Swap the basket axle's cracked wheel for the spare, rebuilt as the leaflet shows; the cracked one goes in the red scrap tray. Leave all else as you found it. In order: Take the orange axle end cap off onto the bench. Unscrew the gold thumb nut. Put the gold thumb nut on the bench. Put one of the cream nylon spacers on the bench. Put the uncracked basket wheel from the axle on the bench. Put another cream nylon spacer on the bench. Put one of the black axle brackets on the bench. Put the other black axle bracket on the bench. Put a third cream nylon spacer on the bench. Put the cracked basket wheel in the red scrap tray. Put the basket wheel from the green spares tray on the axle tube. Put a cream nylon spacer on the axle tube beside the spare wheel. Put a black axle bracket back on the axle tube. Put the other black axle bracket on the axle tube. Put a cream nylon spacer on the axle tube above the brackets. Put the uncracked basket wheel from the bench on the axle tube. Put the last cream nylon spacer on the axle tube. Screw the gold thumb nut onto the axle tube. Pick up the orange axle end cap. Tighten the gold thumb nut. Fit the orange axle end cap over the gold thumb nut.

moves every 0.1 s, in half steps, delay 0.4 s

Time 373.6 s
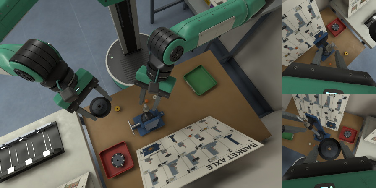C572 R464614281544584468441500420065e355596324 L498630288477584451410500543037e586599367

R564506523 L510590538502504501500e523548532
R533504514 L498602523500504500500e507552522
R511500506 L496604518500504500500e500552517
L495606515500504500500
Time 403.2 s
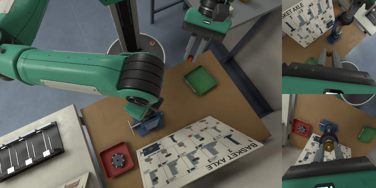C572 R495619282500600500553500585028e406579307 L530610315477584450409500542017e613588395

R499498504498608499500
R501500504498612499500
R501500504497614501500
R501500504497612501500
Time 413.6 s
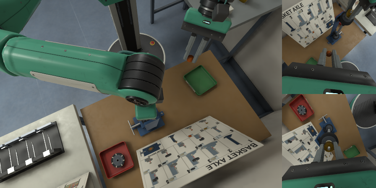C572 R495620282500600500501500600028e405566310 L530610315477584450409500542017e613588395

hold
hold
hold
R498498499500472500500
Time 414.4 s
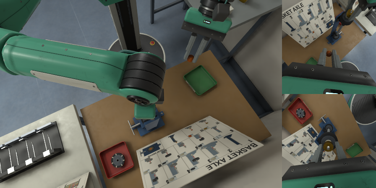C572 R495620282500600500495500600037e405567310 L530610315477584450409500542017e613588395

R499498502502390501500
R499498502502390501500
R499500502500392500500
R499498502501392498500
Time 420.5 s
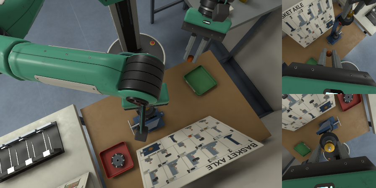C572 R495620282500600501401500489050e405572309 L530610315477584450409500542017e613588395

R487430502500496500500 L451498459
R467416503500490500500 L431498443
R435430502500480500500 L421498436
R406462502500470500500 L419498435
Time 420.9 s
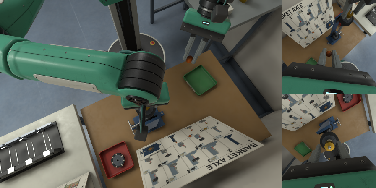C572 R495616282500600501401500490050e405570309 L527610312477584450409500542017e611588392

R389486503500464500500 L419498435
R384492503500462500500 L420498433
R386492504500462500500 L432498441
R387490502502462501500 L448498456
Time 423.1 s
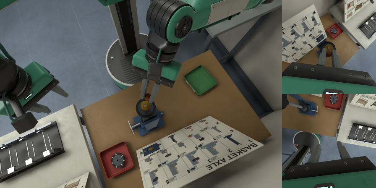C572 R434600281500600501430501428050e356571325 L496610284477584450409500542017e581586363

R502496505 L501508498
L501508504
L501508504
R501498503 L501508503
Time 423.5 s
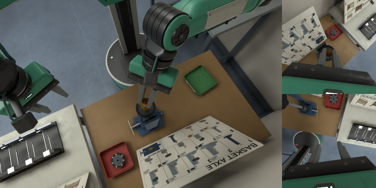C572 R434600281500600501430501428050e356571325 L494611279477584451409500542017e578586361

L501508503
hold
L501500503
hold
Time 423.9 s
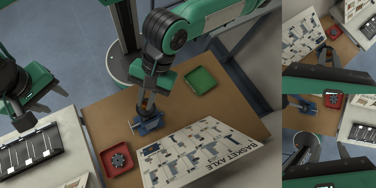C572 R434600282500600501431501428050e356571325 L494614279477584450409500542017e578587361

hold
L501502503
L501506503
L501508503
L501510503
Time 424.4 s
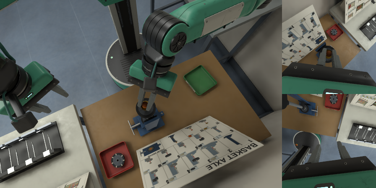C572 R434600282500600501430501428050e356571325 L494615279477584450409500542017e578588361

L501514503
L501516503
L499516502
hold
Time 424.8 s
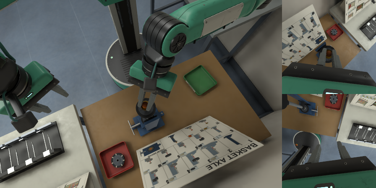C572 R434600282500600501431501428050e356571325 L494615279477583450409500542017e578588361

L501510503
L501504503
L501498503
L501492503
hold
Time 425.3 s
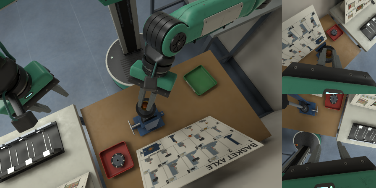C572 R434600282500600501430501428050e356571325 L494616279477583450409500542017e579589362

hold
L499494502
L499496502500500500523
L499498502
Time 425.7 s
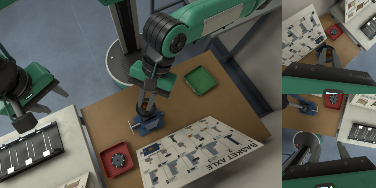C572 R434600281500600501430501428050e356571325 L494616279477584451409500542017e578588361

L501500503
hold
L504496508e502496501
L511482523e516486510
L521468542e526486516
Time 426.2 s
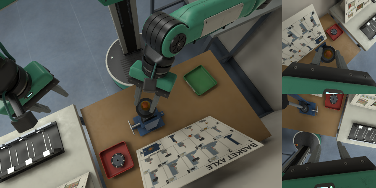C572 R434600282500600501430501428050e356571325 L494615279477584451409500542040e578588361

L532456565e545486529
L539444582500500500540
L543446592
L543452592
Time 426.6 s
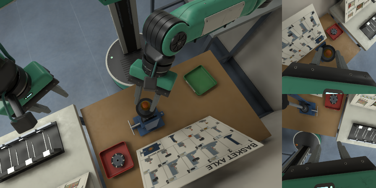C572 R434600281500600501430501428050e356571325 L494614281477584451409500542040e580586362

L538462577
L528472559
L516484533
L506494513
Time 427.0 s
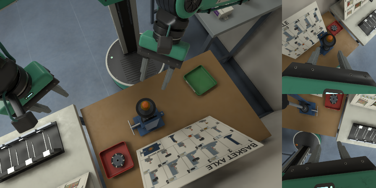C572 R434600282500600501430501428050e356571325 L503603299477584450409500542076e593581372

hold
hold
hold
hold
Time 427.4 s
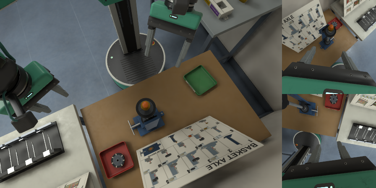C572 R434600282500600501430501428050e356571325 L508598309477584450409500542080e598580377

hold
hold
L501498503
hold
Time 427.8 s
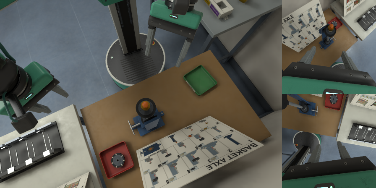C572 R434600282500600501430501428050e356571325 L508598309477584451409500542080e598579377

hold
hold
hold
hold
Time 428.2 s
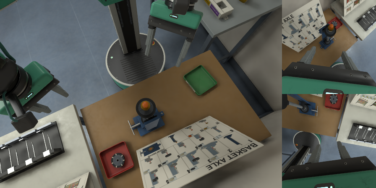C572 R434600282500600501430501428050e356571325 L508598309477584451409500542080e598579377

hold
hold
hold
hold
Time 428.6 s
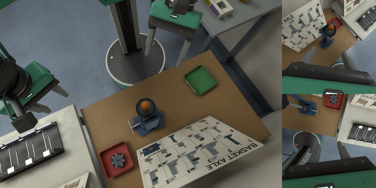C572 R434600282500600501430501428050e356571325 L508598309477584451409500542080e598579377

done
